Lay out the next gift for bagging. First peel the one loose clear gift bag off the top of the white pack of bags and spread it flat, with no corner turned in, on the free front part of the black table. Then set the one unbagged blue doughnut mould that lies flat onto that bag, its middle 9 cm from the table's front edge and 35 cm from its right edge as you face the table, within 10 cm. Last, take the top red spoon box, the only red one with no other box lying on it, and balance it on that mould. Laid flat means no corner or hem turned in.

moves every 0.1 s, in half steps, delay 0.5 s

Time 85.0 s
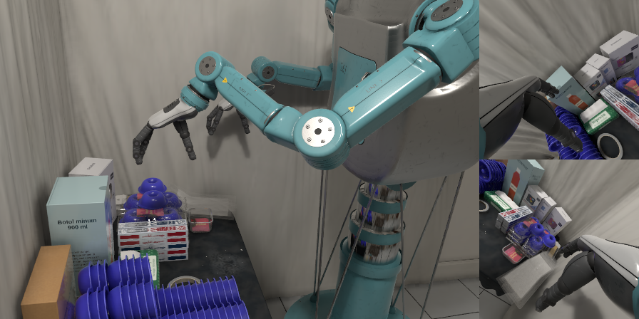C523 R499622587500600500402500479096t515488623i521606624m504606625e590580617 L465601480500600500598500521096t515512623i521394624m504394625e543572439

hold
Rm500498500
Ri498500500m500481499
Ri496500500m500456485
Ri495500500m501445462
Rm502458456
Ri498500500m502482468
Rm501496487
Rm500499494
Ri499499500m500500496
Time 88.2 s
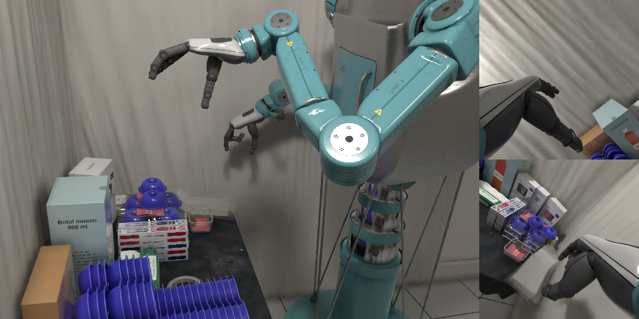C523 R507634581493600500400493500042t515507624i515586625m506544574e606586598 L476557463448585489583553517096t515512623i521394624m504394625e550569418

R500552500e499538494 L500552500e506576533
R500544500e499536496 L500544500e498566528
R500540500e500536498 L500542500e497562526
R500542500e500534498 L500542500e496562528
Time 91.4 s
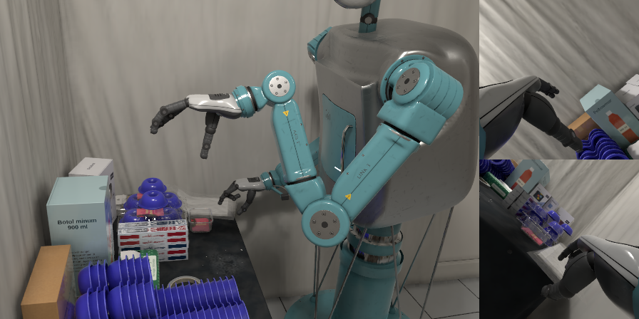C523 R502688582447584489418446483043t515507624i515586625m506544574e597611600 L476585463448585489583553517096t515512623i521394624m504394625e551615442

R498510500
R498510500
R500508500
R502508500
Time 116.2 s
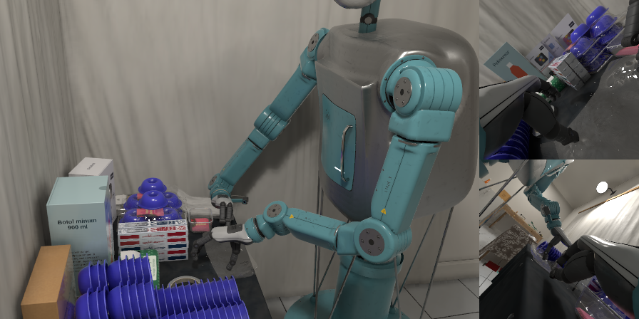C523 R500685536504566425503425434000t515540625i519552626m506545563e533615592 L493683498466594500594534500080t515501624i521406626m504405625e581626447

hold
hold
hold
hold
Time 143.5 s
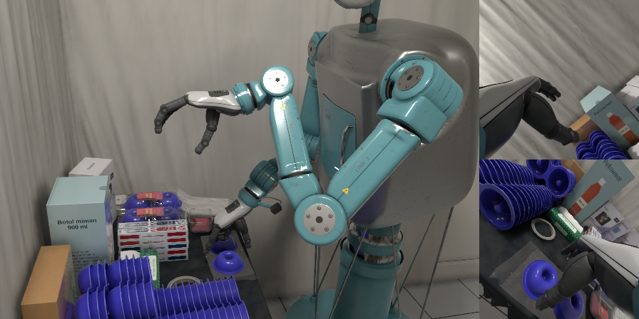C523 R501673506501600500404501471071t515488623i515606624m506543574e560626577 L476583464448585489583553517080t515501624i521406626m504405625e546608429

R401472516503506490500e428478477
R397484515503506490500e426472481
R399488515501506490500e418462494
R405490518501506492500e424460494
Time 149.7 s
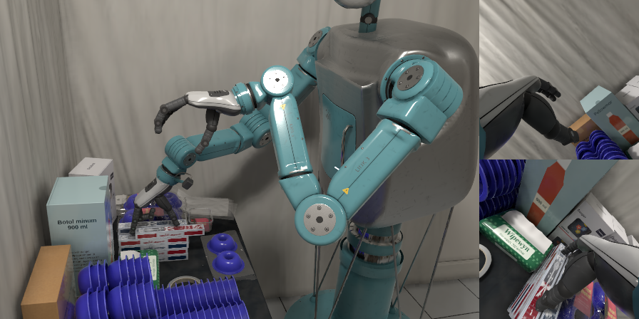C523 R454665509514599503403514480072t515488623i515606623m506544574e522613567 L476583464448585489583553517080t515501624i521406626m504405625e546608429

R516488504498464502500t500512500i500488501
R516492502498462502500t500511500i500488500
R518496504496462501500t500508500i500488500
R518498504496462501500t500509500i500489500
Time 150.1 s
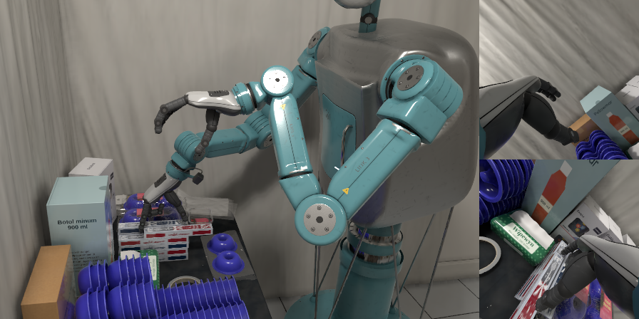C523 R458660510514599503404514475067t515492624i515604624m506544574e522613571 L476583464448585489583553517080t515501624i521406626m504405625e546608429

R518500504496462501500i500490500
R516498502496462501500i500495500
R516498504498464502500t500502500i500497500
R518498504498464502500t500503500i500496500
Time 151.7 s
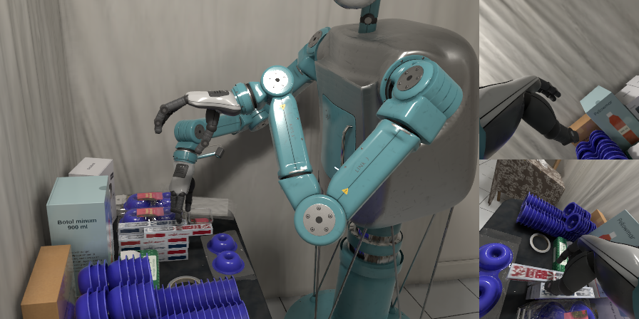C523 R473656513503600503480504402028t515517624i515577626m506544574e518606590 L476583464448585489583553517080t515501624i521406626m504405625e545608429

R508500501498482500500
R506500503498488500500
hold
hold
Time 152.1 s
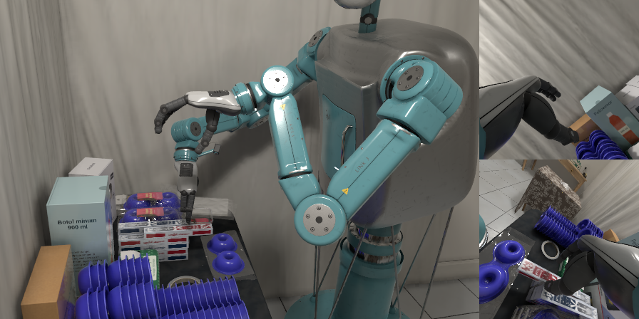C523 R476655514501600502508502400028t515517624i515577626m506544574e517604590 L476583464448585489583553517080t515501624i521406626m504405625e545608429

hold
R500518498
R500536498502498500500
R500544500
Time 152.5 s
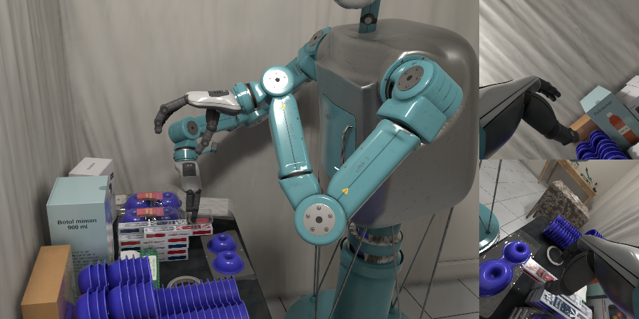C523 R478655514500600500520500402028t515517624i515577626m506544574e516604590 L475583464448585489583553517080t515501624i521406626m504405625e545608429

R500542500500498500500
R500536500
R500530500
R500518500
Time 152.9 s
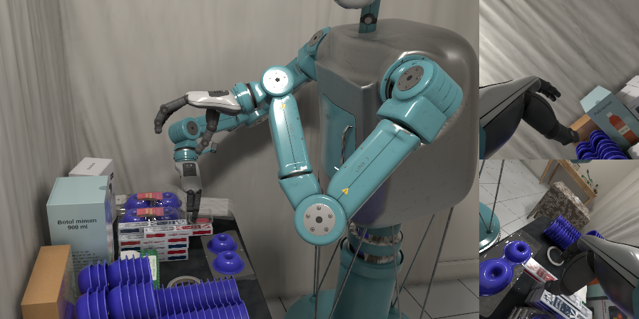C523 R478658514500600501520501402028t515517624i515577626m506544574e517605589 L476583464448585489583553517080t515501624i521406626m504405625e545608429

hold
R500500500
Rt500503500i500497500
Rt500509500i500491500
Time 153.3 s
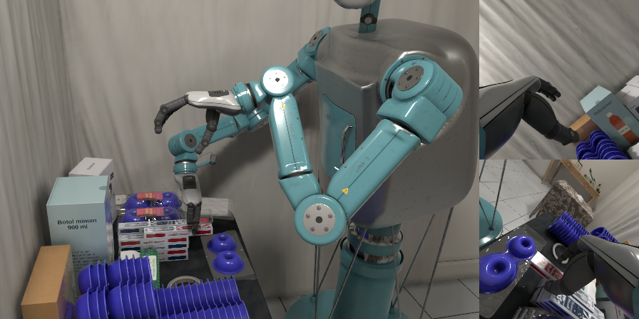C523 R478666514500600501522501402028t515517624i515577626m506544574e518607586 L476583464448585489583553517080t515501624i521406626m504405625e545608429

Rt500512500i500488500
Rt500512500i500488500
Rt500504499i500495499
Rt501508498i501491497m500500497
Rt501514496i502486495
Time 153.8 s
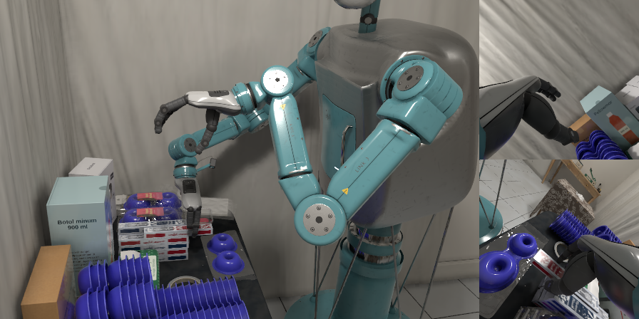C523 R478668514500600501521501402026t515518624i515575626m506544574e518607586 L476583464448585489583553517080t515501624i521406626m504405625e545608429

Rt501515496i502486496m500500497
R500496500t501516496i502486496m500500497
R502478500m500500497
R504458501i502485496m500500497
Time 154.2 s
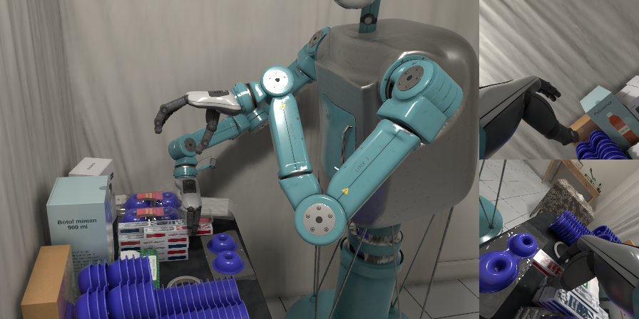C523 R478668514500600501521501402013t515527625i515566626m506544574e518607586 L476583464448585489583553517080t515501624i521406626m504405625e545608429

R506454503m500500497
R506460501
R502476500m500500497
hold
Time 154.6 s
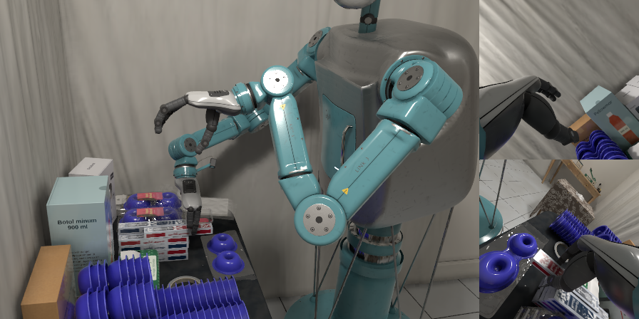C523 R478666514500600501522501402011t515528624i515565625m506544569e518607587 L475583464448585489583553517080t515501624i521406626m504405625e545608429

Rm500500497
R500500500
hold
R506498499500508500500m500501499
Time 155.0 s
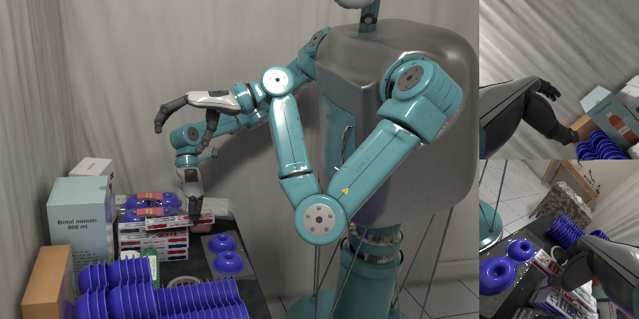C523 R479658514500600501522501402011t515528624i515565625m507544567e517605590 L476583464448585489583553517080t515501624i521406626m504405625e545608429

R512498500500518500500
R516500498500526500500
R520500499500532500500
R523498497500536500500
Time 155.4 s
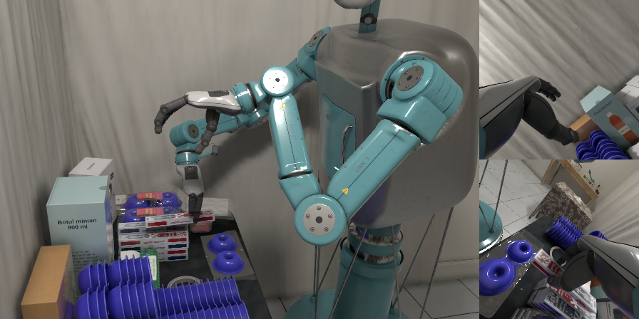C523 R479658514500600501521501402011t515528624i515565625m507544563e517605590 L476583464448585489583553517080t515501624i521406626m504405625e545608429

R523498497500538500500
R523498497500538500500
R523498497500538500500
R523498497500538500500
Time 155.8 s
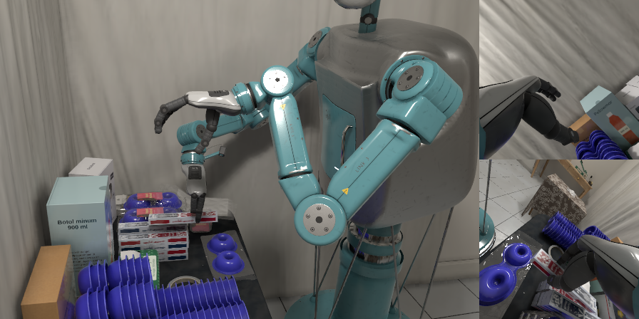C523 R482658514500600501503501400012t515528624i515565625m507545563e521607594 L475583464448585489583553517080t515501624i521406626m504405625e545608429

R523498497498536500500
R523500497500536502500
R523502497500538500500
R523502495500538500500
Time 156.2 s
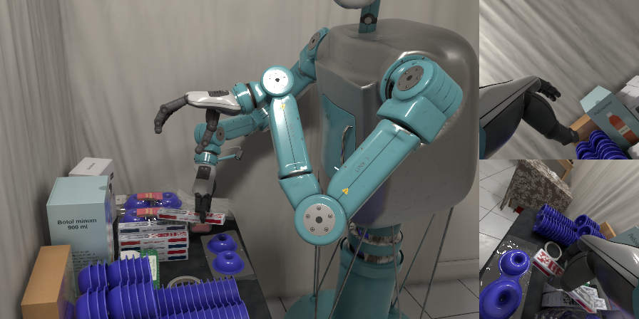C523 R487657513501600501475501403012t515528624i515565625m507545563e528610597 L476583464448585489583553517080t515501624i521406626m504405625e545608429

R523504495500538500500
R523506495500538500500
R521508495502538500500
R521512495502536500500
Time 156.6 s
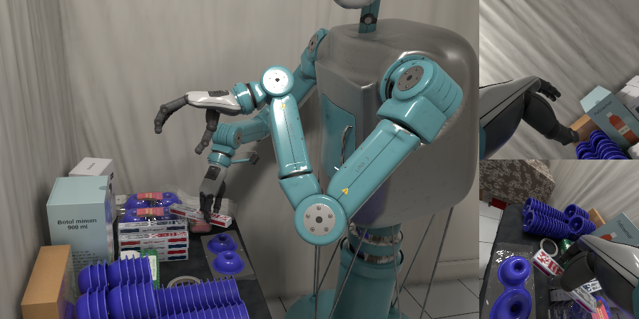C523 R492657512501600500449501414012t515528624i515565625m507545563e537615596 L476583464448585489583553517080t515501624i521406626m504405625e545608429

R521516493500536500500
R519524490500538502500
R515530490502538502500
R515536490502536500500
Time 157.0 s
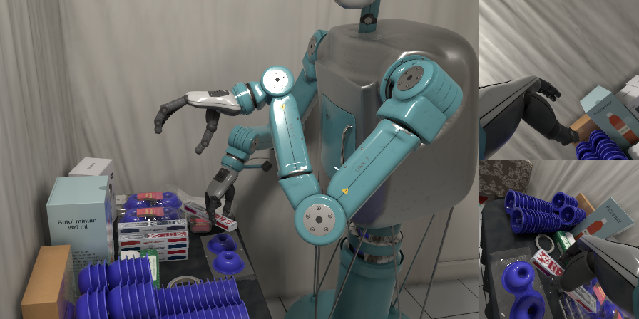C523 R497658511501600500427501432012t515528624i515565625m507545563e547621591 L476583464448585489583553517080t515501624i521406626m504405625e545608429

R515540490500534500500e537508462
R513544490500528500500e519504476
R509546493500520500500e502502488
R502542496500512500500e497500496
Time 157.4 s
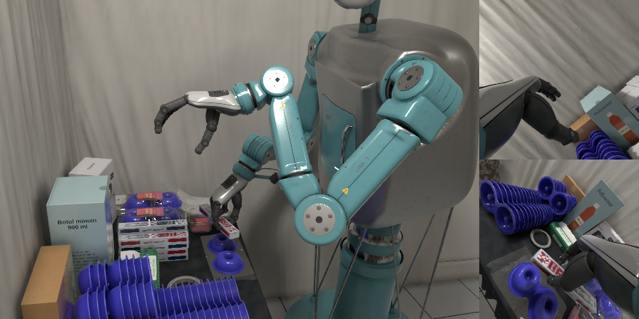C523 R500663509501600500411501455012t515528624i515565625m507545563e558625583 L476583464448585489583553517080t515501624i521406626m504405625e545608429

R500536500e498500498
R500528500
R500520500
R500510500
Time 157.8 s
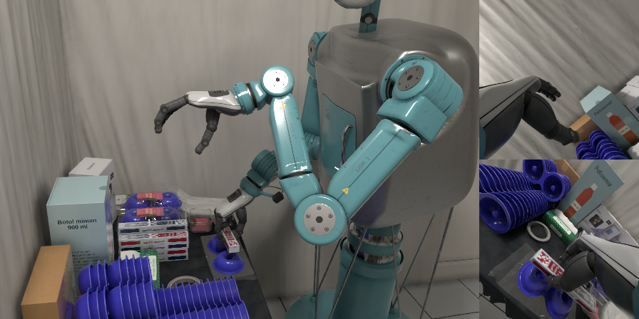C523 R503672507501600500403501474012t515528624i515565625m507545563e563626578 L476583464448585489583553517080t515501624i521406626m504405625e546608429

hold
hold
hold
Rt500508498i501492498
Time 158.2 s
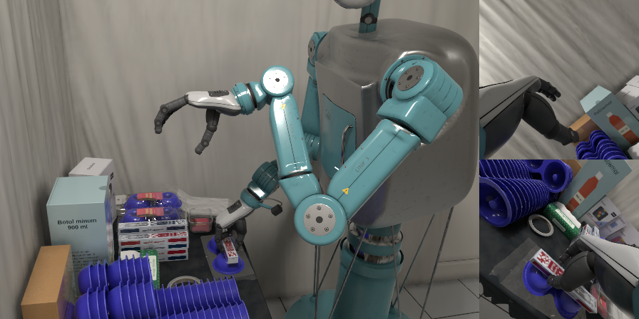C523 R503679507501600500403501476012t515528624i515565625m507545563e563626577 L475583464448585489583553517080t515501624i521406626m504405625e546608429

Rt499500500i500499500
Rt500499500i500501500
Rt500499500i500502500
Rt500498500i500502500
Rt500498500i500502500
Rt500492500i500508500m500499504
Ri500508500m500498507
Rt501494500m500498508
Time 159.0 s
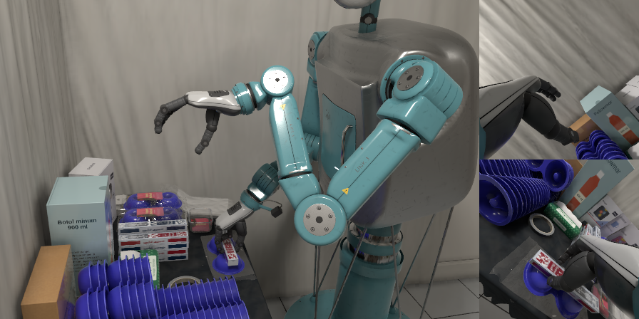C523 R503679507501600500403501476015t515526625i515567626m507545563e563626577 L476583464448585489583553517080t515501624i521406626m504405625e546608429

Rm500500506
Rm500501504
Rm500501503
R500488500t500496500i500504500
R500466500t500492500i500508500
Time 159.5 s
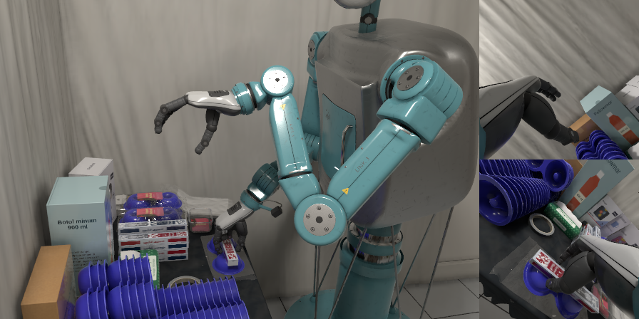C523 R503679507501600500403501476025t514519625i515575626m507543568e563626577 L476583464448585489583553517080t515501624i521406626m504405625e546608429

R499450506
R498446514
R498442530
R496438546500500502500e493492541
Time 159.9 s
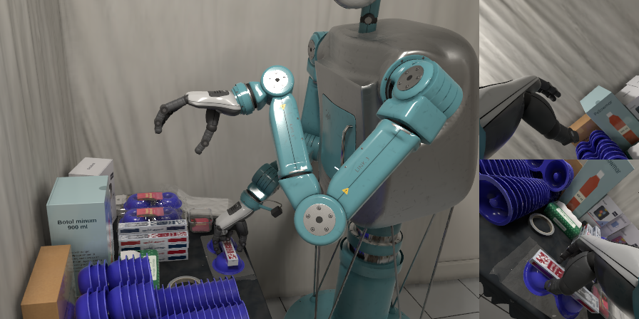C523 R503679507501600500403501476027t515517625i515576626m507544573e563626577 L476583464448585489583553517080t515501624i521406626m504405625e546608429

R495438556
R495442558
R498450550
R497462538
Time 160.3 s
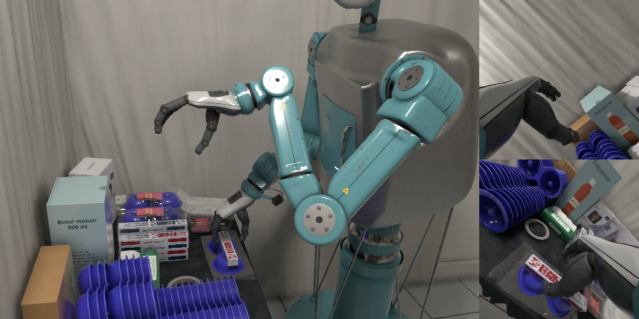C523 R503668509501600500403501476039t515510625i515584626m507544574e563626580 L476583464448585489583553517080t515501624i521406626m504405625e546608429

R497476524
hold
hold
hold
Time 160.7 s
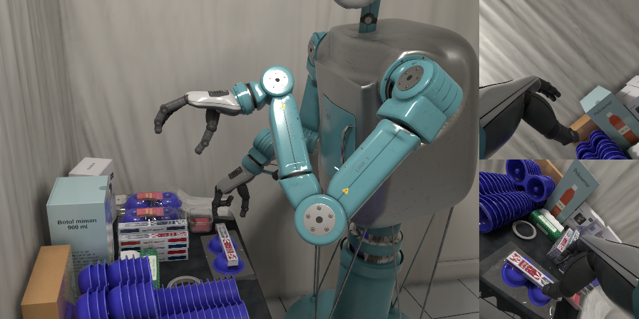C523 R502655521500600499403500476039t515510625i515584626m507544574e562623590 L476583464448585489583553517080t515501624i521406626m504405625e546608429

hold
hold
hold
hold
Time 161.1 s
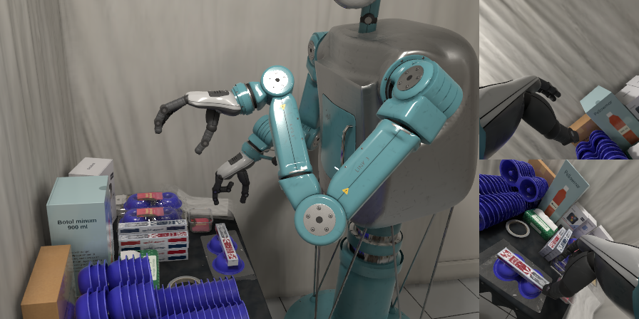C523 R502651525500600499403500476039t515510625i515584626m507544574e561622593 L476583464448585489583553517080t515501624i521406626m504405625e546608429

hold
hold
hold
hold
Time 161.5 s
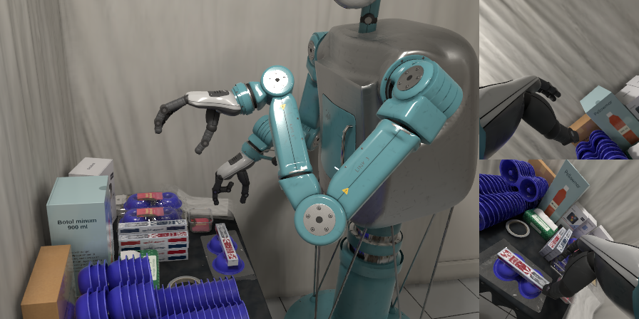C523 R502651525500600500403500476039t515510625i515584626m507544574e561623592 L476583464448585489583553517080t515501624i521406626m504405625e546608429

hold
hold
hold
hold
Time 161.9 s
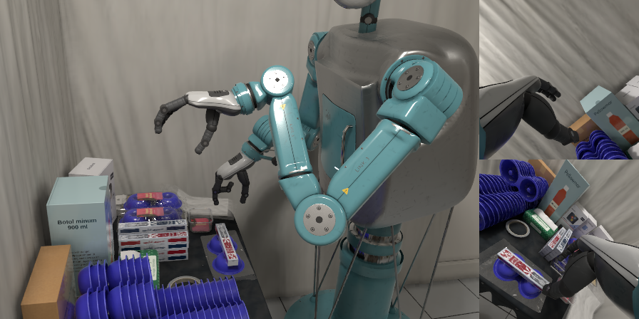C523 R502651525500600500403500476039t515510625i515584626m507544574e561623592 L476583464448585489583553517080t515501624i521406626m504405625e546608429

done
